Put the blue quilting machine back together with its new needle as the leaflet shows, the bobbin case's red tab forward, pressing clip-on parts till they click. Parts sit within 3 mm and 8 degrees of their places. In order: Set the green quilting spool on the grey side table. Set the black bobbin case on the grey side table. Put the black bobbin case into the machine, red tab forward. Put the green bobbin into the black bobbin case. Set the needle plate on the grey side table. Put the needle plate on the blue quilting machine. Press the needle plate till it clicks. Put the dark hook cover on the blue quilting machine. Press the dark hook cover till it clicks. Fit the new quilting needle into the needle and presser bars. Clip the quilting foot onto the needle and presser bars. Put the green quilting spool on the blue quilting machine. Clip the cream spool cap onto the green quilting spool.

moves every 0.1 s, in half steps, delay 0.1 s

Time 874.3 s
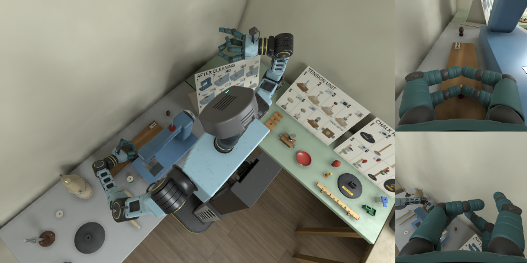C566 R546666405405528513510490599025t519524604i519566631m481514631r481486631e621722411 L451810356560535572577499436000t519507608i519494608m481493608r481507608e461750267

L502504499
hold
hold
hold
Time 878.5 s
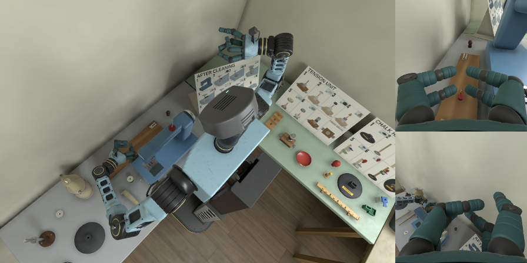C566 R546666405405528512510490599025t519524604i519566631m481514631r481486631e621722411 L449797353548529583587500450012t519514609i519486609m481486609r481514609e463747251

Lt500512513i500488513m500488513r500512513
Lt500529521i500469522m500469522r500531522
Lt500542519i500456520m500456520r500544520
Lt500537510i500460511m500460511r500540511
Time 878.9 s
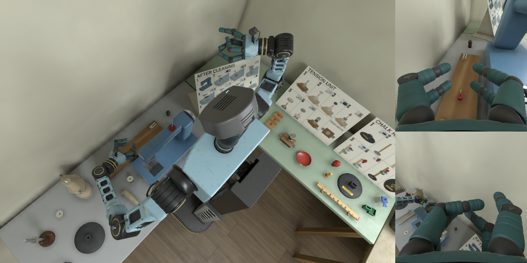C566 R546666405405528513510490599025t519524604i519566631m481514631r481486631e621722411 L449797353548529583587500450048t519533627i519469626m481469626r481531626e463747251

Lt500522502i500475502m500476502r500525502
Lt500511499i500487499m500487499r500513499
Lt500505499i500494499
Li500497499r500503499
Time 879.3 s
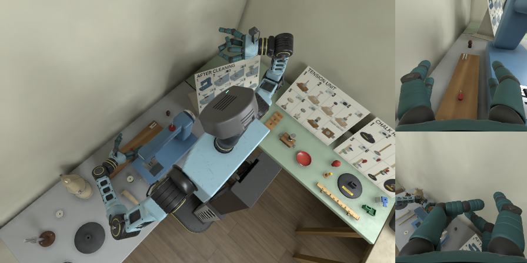C566 R546666405405528513510490599025t519524604i519566631m481514631r481486631e621722411 L449797353548529583587500450112t519565632i519435632m481435631r481565632e463747251

Lm500503500r500498499
Lm500516505r500487504
Lm500520505r500480505
Lm500520504r500480504
Lm500520503r500480503
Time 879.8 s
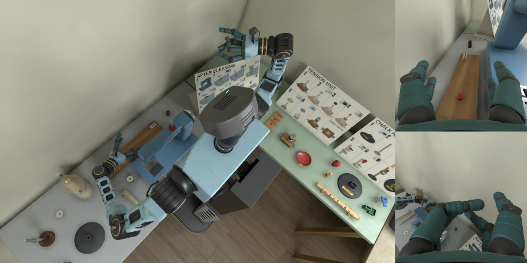C566 R546666405405528513510490599025t519524604i519566631m481514631r481486631e621722411 L449797353548529583587500450112t519566631i519434631m481445635r481557634e463747251

Lm500520501r500480501
Lm500518500r500480500
Lr500485499
Lm500509498r500489498
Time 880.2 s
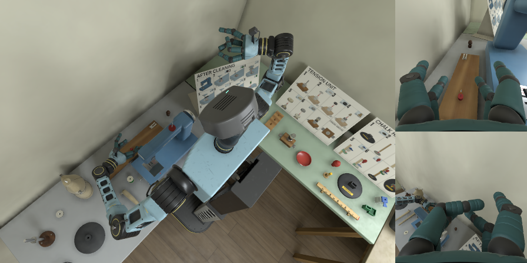C566 R546666405405528513510490599025t519524604i519566631m481514631r481486631e621722411 L449797353548529583587500450112t519566631i519434631m481470637r481531636e463747251

Lm500507498r500492498
Lm500506498r500493497
Lm500506497r500494497
Lm500506497r500494497
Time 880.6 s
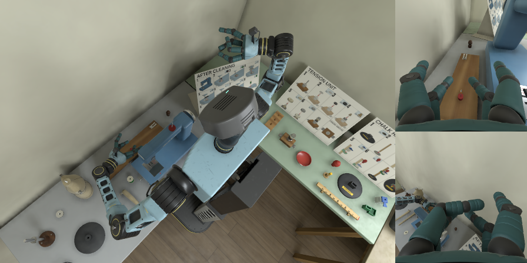C566 R546666405405528513510490599025t519524604i519566631m481514631r481486631e621722411 L449797353548529583587500450112t519566631i519434631m481477635r481522634e463747251

Lm500505497
Lm500504498
hold
hold
